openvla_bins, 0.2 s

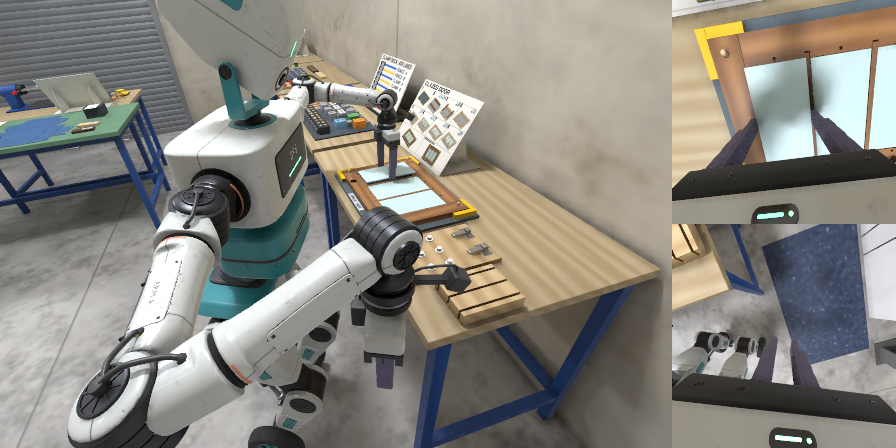R 77 228 522, 8 81 58, -17 58 -80, 24. L 193 -209 1286, 7 81 58, 28 54 -80, 98. Base. Camera 629, -7 -81 -58

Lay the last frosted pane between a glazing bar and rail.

128 128 128 128 128 128 48 128 128 128 127 127 129 176 128 128 128
